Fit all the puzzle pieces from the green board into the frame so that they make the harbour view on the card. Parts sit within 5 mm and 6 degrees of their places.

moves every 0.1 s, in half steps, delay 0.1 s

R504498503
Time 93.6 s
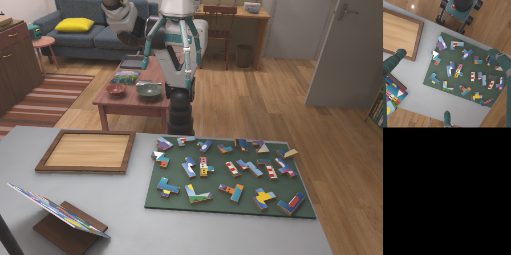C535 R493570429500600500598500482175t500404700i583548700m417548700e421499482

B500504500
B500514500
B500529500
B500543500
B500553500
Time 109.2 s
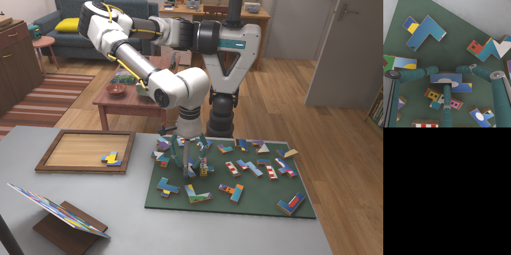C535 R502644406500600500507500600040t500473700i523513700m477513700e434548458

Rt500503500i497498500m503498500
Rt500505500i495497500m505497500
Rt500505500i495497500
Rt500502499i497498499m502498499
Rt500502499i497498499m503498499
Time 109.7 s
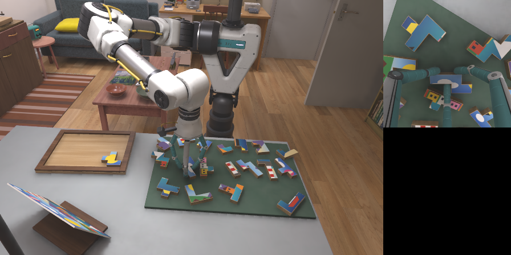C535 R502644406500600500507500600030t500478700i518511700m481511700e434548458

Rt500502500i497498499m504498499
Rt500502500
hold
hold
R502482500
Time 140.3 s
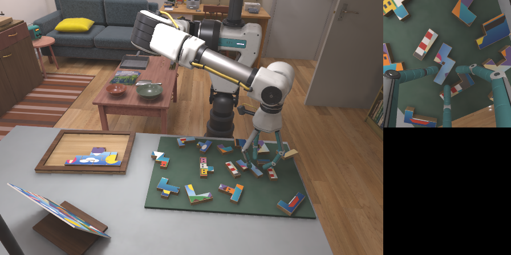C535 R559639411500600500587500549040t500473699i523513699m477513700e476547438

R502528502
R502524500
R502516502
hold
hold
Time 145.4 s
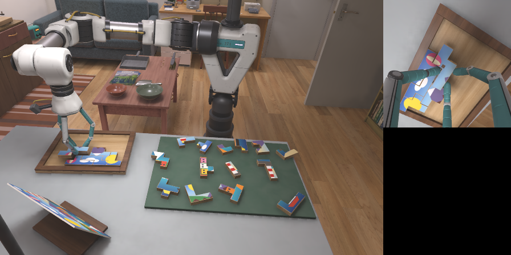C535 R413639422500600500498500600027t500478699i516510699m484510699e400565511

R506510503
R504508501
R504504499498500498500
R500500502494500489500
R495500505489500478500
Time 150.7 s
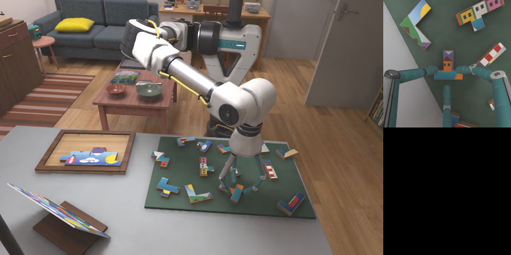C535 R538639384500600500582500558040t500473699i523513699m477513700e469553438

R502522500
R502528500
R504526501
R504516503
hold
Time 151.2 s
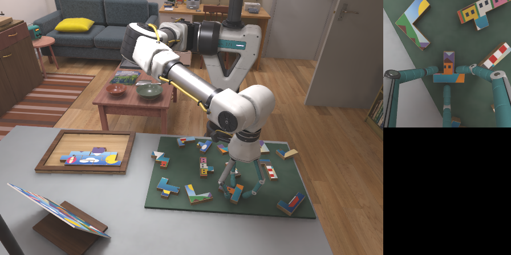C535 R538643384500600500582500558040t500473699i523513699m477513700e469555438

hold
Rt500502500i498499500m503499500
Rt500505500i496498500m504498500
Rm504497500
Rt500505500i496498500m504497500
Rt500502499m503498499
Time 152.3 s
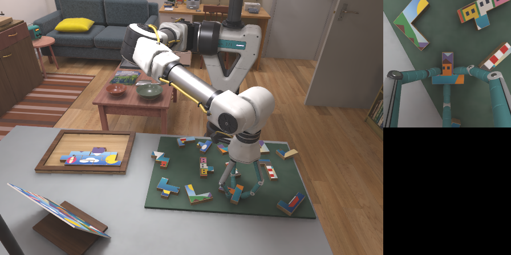C535 R538644384500600500582500558030t500479699i518510699m481510699e469556438

R489448506500496500500
R476438515500488500500
R450444525500474500500
R424456537500462500500i498500499
R394470549500446500500
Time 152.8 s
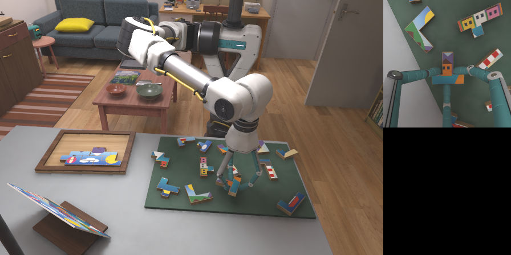C535 R533635386500600500577500564030t500479698i518510699m481510699e461551441

R370482559502436500500
R352488567502428500500t500500501
R348492570502424500500e363506589
R346494572500422500500i499500500
R348496572500422500500
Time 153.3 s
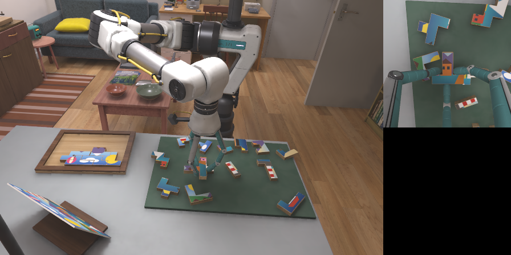C535 R509632396500600500546500589030t500479699i518510699m481510699e440551453

R348498572500422502500
R348498572502422502500t500501499
R346498572502422502500e400526625
R348498572502424502500e412526628
R346498572502424502500e422528630
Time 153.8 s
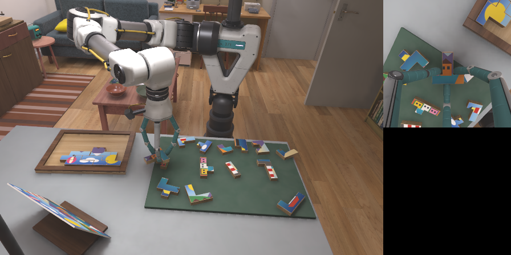C535 R475631411501600500489500599030t500479699i519510699m481510699e413556480

R348500570500422500500e429534633
R348502572502422500500e440536633
R348502570500422500500i498499499
R352504569500424502500
R361506566500428502500
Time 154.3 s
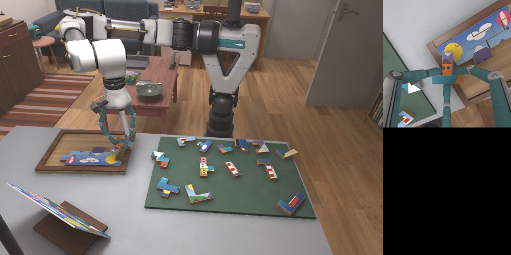C535 R444632425501600500440501580029t500479699i518510699m481510699e401562506

R378512559502438502500i499500500
R400516548502448502500
R428526534502462502500
R454530523500474502500
R476524515
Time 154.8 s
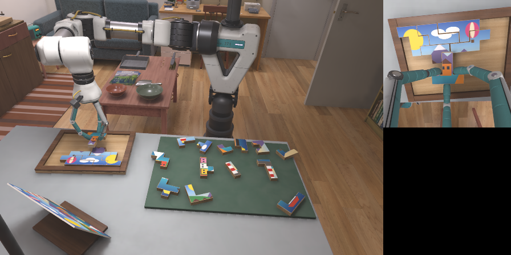C535 R423635434501600500416500554029t500479699i519510699m481510699e398567520

hold
hold
R502500502
hold
hold
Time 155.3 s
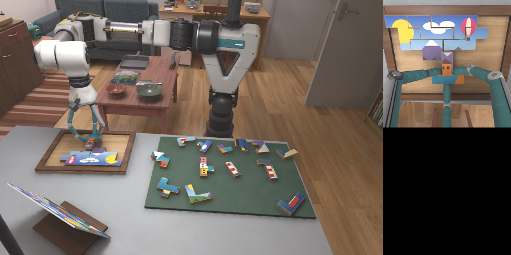C535 R420638436500600500413500549029t500479699i519510699m481510699e398569522

R502502502500502500500
R500506502500504500500
R500510502
R500510502
R502506500
R502502498
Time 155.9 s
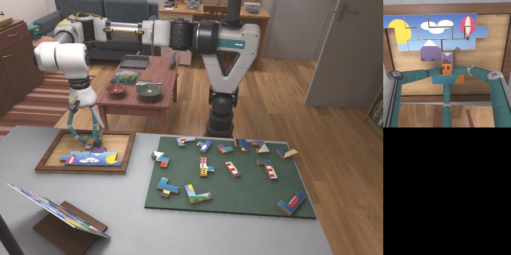C535 R419640436500600500414500550029t500479699i519510699m481510699e398569523

R502504498
R502510498
R502512500
R504510501m502500500
Ri499500500m501500500
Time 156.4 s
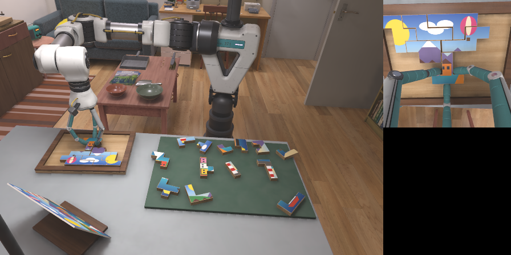C535 R419642436500600500414500550029t500479699i519510699m481510699e398570522

R504502503t500499500i501500500m499500500
Rt500498500i501501500m499500500
R502498502t500498500i502501500m498501500
Rm499501500
Rt500499500i501501500m499501500
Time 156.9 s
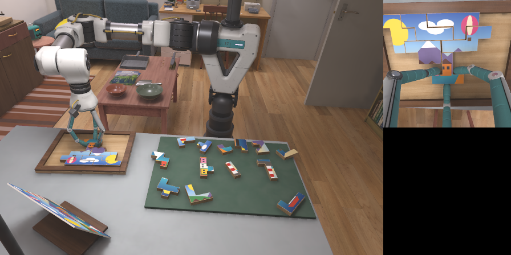C535 R419643436500600500414500550035t500477699i521511699m479512700e398570522

Ri501501500
Rt500499501
Rt500499501
Ri500501500
Rt500499500
hold
R502494502t500498500i502501500m498501500
R502476502
R504458501
R513450494500502500500
R527452484500504500500e502482476
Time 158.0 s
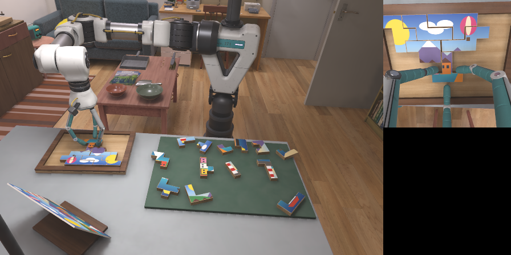C535 R419641436500600500414500550040t500473700i523513699m477513700e398570522

R549464467500506500500e505476456
R572474452500508500500e510470433
R597484434500510500500
R617488419500512500500
R631492408500514500500
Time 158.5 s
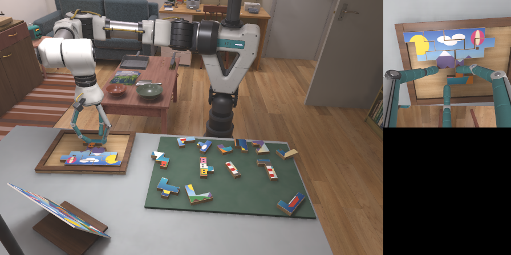C535 R429634429500600500416500554040t500473700i523513699m477513700e400565512

R638494405500516500500
R640496404500516500500e556478367
R640498404498516500500e566478368
R640500404498514500500e576482370
R638502403498514500500e583488375
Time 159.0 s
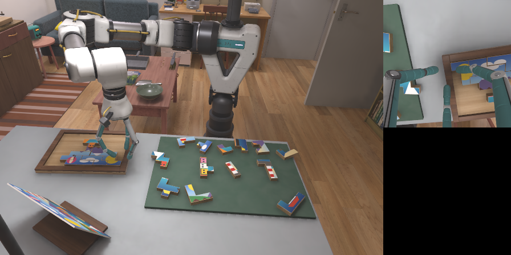C535 R455634410500600501422499562040t500473700i523513699m477513700e410559485

R633502407498514500500e588490384
R628506412498514500500
R613510424498512500500
R592512437498510500500
R567518457498508500500
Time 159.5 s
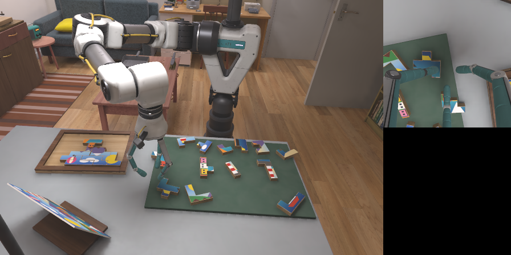C535 R480635391500600501428499570040t500473700i523513699m477513700e427556462

R545524472
R524520485
hold
hold
hold
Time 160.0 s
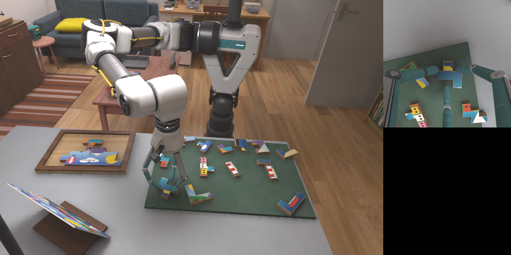C535 R489639385500600500431500572040t500473700i523513699m477513700e435558455

hold
R504512503
R504522503
R504528503
R504524501
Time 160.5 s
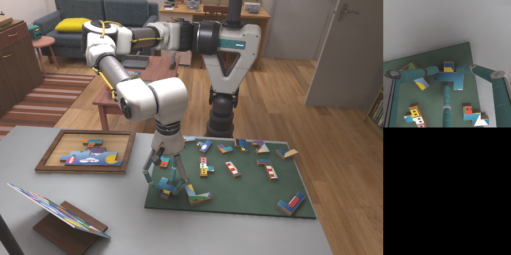C535 R490642385500600500431500572040t500473700i523513699m477513700e435560454

R504514501
hold
hold
Rt500503500i498499500m503499500
Rt500505500i496498500m505498500
Rt500505500m505498500
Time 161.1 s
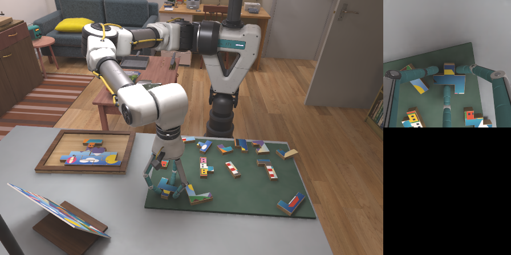C535 R490644384500600500431500572037t500475700i522513699m479512700e435561454

Rt500504500i496498500m504498500
Ri499499499m502499499
Rt500502499i498499499m503498499
Rt500501499
hold
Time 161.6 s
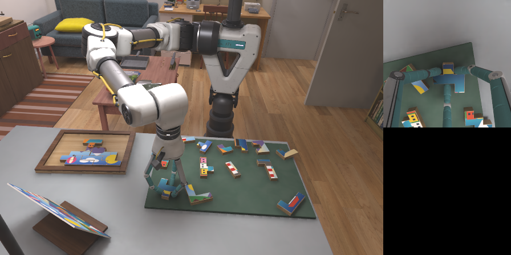C535 R490644385500600500431500572030t500480699i520511699m481511700e435561454

hold
R502482502
R502466502500502500500
R497448508500508500500
R487438516500520500500
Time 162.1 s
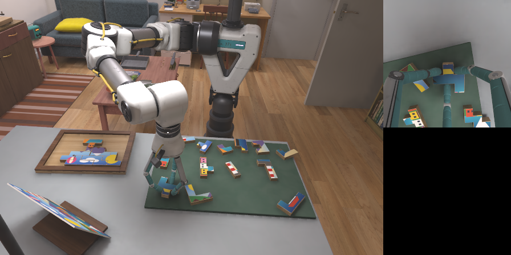C535 R490640385500600500431500573030t500480699i520511699m481511700e435559455

R473444528500536500500m503499499
R457456542500554500500
R441470556500574500500e445482556
R429480568502592500500e435484571
R420486577502602500500e429490582
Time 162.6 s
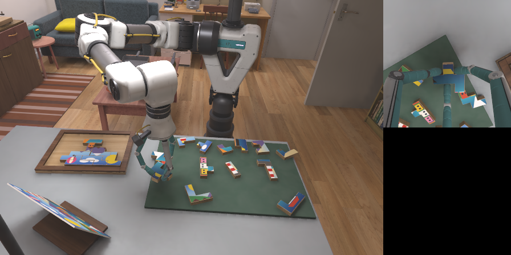C535 R481632393500600500464500593029t500480699i520511699m482511699e426555464

R417492581502606500500
R415494580500608500500
R417496581502608500500
R417496581502610500500e441504596
R417498581502610500500
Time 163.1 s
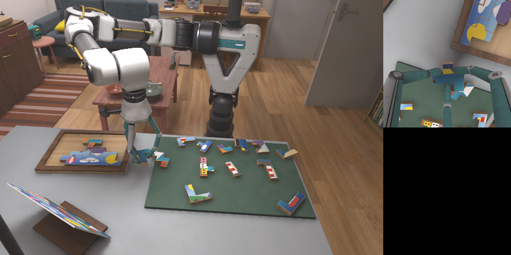C535 R463631408501600500536500593029t500480699i519511699m482511699e412555482

R417498581502610500500
R417498581502608500500i498501500m502498499
R415498580502608502500
R417500581502608502500
R417500581500608502500i499500500m503498499e465530610
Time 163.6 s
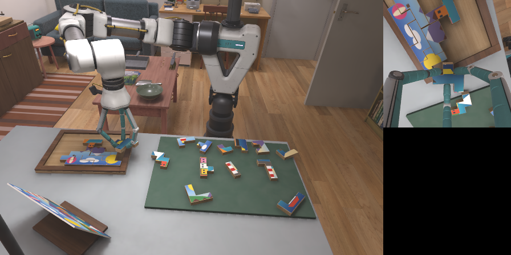C535 R446632424500600500590500544029t500480699i519511699m481511699e403558502

R417502581500608500500e471532611
R419504579500606500500
R424508574502600500500
R434512563502588500500
R448518553502572500500
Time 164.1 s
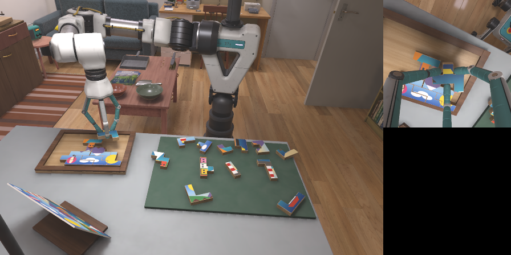C535 R430633439500600500597500475029t500480699i519511699m481511699e398565522

R462526539502552500500m503499499
R476530527502534502500
R488524514502520502500
R495514507
hold
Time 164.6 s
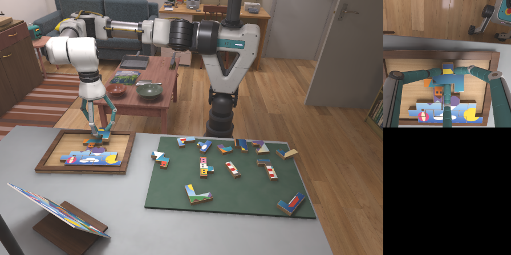C535 R424638444500600500587501452029t500480699i519511699m481511699e398569529

hold
R502498502498500500500
hold
hold
R502500500501504494500
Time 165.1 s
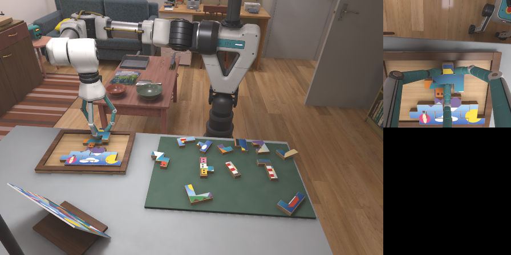C535 R424639444500600500587500451029t500480699i519511699m481511699e398569529

R502504500501506490500
R500510500501506490500
R500512502
R500508502
R500502502498500502500
